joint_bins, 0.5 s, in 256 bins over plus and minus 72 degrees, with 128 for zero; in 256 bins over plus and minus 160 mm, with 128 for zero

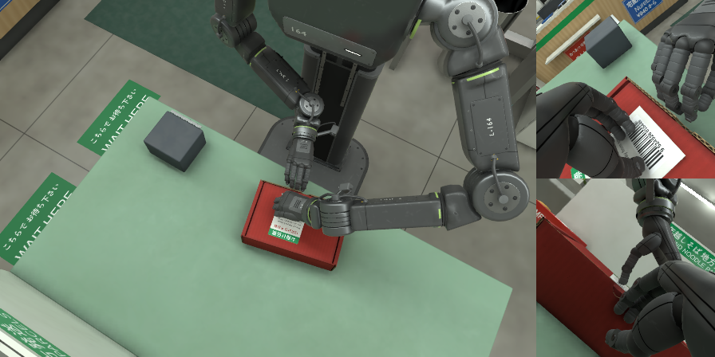R joints -12 18 -69 97 -91 -54 98, 287 47 53, 64 18 -74, 71 21 67, 16, tips 13 25 105, 18 54 105, 3 53 105, -10 54 102, -23 56 92. L joints 49 43 -86 104 -95 45 139, 363 58 86, -10 -2 -99, 3 100 -3, 25, tips 10 -21 104, 18 -59 106, 3 -59 105, -10 -59 102, -23 -60 92. Torso joints 812. Base. Camera 682 130 1080, -34 -15 -93, -43 90 1

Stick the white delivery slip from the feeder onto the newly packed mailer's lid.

128 128 128 128 128 128 128 48 128 128 128 128 128 128 128 128 128 128 128 128 128 128 128 129 131 128 137 123 129 136 81 127 128 128 128 128 128 128 128 128 128 128 128 128 128 128 128 128 128 128
